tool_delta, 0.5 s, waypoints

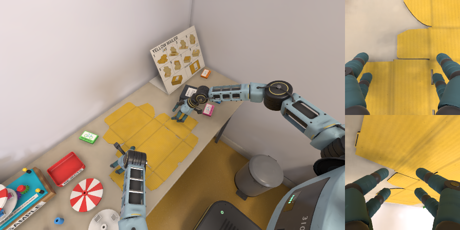R 44 767 567, -53 85 6, -11 0 -99, 40, tips 19 -28 131, 19 28 131, -19 28 131, -19 -28 131. L -204 771 304, -39 85 35, 66 0 75, 103, tips 19 60 131, 19 -60 131, -19 -60 131, -19 60 131. Base. Camera 1595, 2 80 60, 100 -3 0

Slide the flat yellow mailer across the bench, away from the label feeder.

R515500522500500500501t500500500i500500500m500500500r500499500 L487500521500500500501t500500500i500500500m500500500r500500500 B500500500
